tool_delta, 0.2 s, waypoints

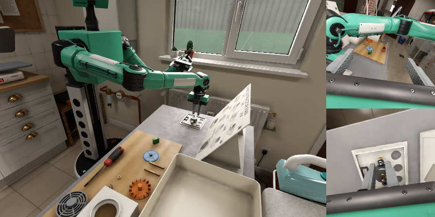R 213 476 852, 0 100 3, 88 2 -48, 20. L 108 256 1010, -33 7 -94, -93 -19 31, 110. Base. Camera 525, 1 47 88, 100 -3 0

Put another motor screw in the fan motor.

R488497464500500500500 L500500500500500500500 B501500500
